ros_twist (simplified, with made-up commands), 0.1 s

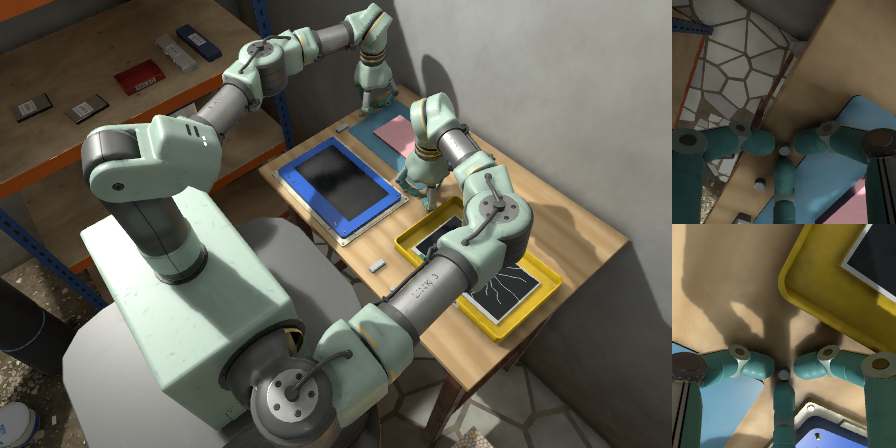R 537 55 819, 0 0 -100, -100 -1 0, 19, tips 0 -18 132, 15 9 132, -15 9 132. L 650 364 819, 0 -1 -100, 87 -50 0, 18, tips 0 17 132, 15 -9 132, -15 -8 132. Base. Camera 32 -373 1644, 30 49 -82, 79 -61 -8

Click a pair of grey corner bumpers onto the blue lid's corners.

right_twist: {linear: {x: 0.000, y: 0.000, z: 0.000}, angular: {x: 0.00, y: 0.00, z: 0.00}}
right_gripper: {position: 0.014}
right_thumb: {thumb_x: 0.000, thumb_y: 0.055, thumb_z: -0.004}
right_index: {index_x: -0.046, index_y: -0.015, index_z: -0.005}
right_middle: {middle_x: 0.042, middle_y: -0.028, middle_z: -0.005}
left_twist: {linear: {x: 0.000, y: 0.000, z: 0.000}, angular: {x: 0.00, y: 0.00, z: 0.00}}
left_gripper: {position: 0.014}
left_thumb: {thumb_x: 0.000, thumb_y: -0.057, thumb_z: -0.006}
left_index: {index_x: -0.048, index_y: 0.026, index_z: -0.006}
left_middle: {middle_x: 0.048, middle_y: 0.023, middle_z: -0.005}
cmd_vel: {linear: {x: 0.000, y: 0.000}, angular: {z: 0.00}}
